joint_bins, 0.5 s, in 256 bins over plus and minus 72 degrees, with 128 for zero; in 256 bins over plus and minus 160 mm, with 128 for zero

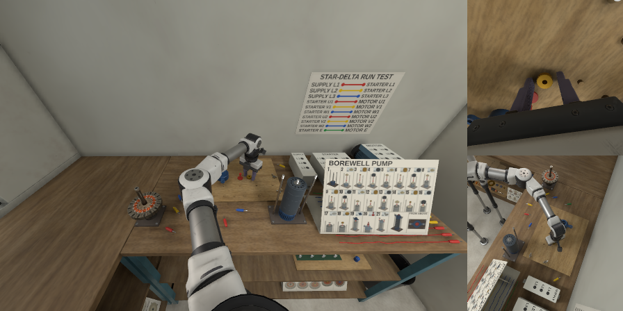R joints -40 87 93 66 93 86 0, 877 85 25, 1 1 -100, -43 -90 -1, 41. Torso joints 637. Base. Camera 255 21 623, 78 19 -59, 24 -97 0

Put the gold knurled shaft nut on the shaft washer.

128 128 128 128 128 128 128 30 128 128 128 128
